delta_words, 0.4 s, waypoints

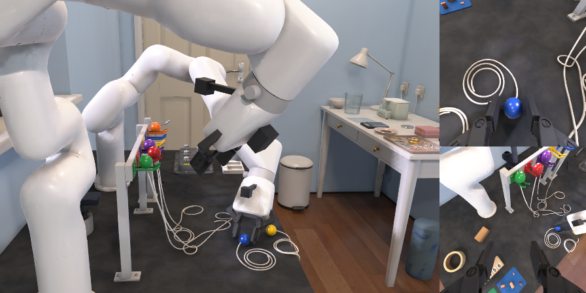R -6 209 620, -49 79 37, 61 0 79, 56. L 82 514 896, -27 73 -63, -92 0 40, 42. Camera 547, 1 29 96, 100 -2 0

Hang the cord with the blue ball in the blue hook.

R right 0 L near 1 close 20
